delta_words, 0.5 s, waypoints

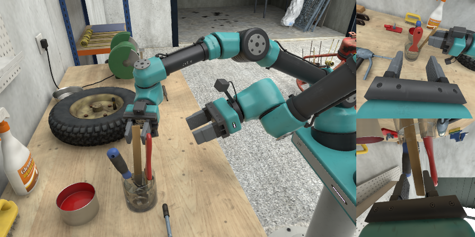R -128 414 580, -13 27 -95, 99 0 -14, 34. L 32 369 545, -92 34 -21, -23 -1 97, 55. Camera 592, -2 52 85, 100 3 0

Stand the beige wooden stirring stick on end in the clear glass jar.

R right 11 up 53 away 84 ccw 1 open 22 L right 0 tipaway 0
